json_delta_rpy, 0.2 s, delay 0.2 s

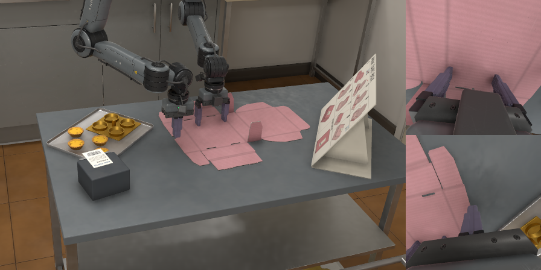R 263 -228 53, 0 0 -100, -65 -76 0, 0. L 287 -20 15, 0 0 -100, -61 -79 0, 94. Base. Camera 1052 -1632 1006, -38 77 -51, 88 47 6

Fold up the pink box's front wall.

{"right": {"position": {"x": -0.3, "y": 0.3, "z": 0.1}, "rotation": {"roll": -0.1, "pitch": 0.0, "yaw": 0.2}, "grip": 0.01}}
